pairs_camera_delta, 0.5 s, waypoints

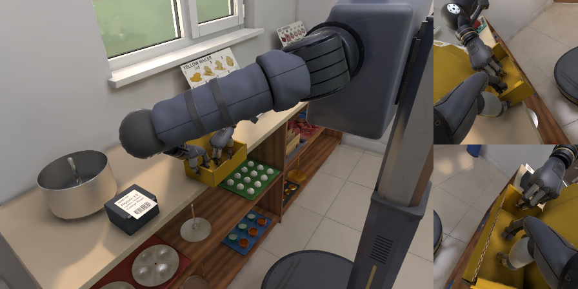R 31 62 1115, 8 85 51, -69 42 -59, 33, tips 15 24 124, 23 72 125, 6 72 125, -10 41 66, -22 39 60. L -61 100 1006, 11 83 55, -62 49 -62, 12, tips 15 -42 124, 23 -70 124, 6 -69 123, -10 -43 56, -22 -42 51. Base. Camera 1433, -8 -85 -52

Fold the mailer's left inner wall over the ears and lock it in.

R: position x=+5 y=+7 z=+8 rotation rx=+0.2 ry=+0.4 rz=-0.6 grip=+18 thumb thumb_x=+1 thumb_y=-12 thumb_z=+1 index index_x=+1 index_y=+4 index_z=+0 middle middle_x=+1 middle_y=+5 middle_z=+1 ring ring_x=+0 ring_y=+0 ring_z=+0 little little_x=+0 little_y=+0 little_z=+0 | L: position x=-2 y=+3 z=+0 rotation rx=+4.8 ry=+1.9 rz=-4.0 grip=-12 thumb thumb_x=+3 thumb_y=-30 thumb_z=-15 index index_x=-1 index_y=+10 index_z=-2 middle middle_x=+0 middle_y=+8 middle_z=-1 ring ring_x=+0 ring_y=+0 ring_z=+0 little little_x=+1 little_y=+1 little_z=+0 | base forward=+0 left=+0 turn_left=+0.0
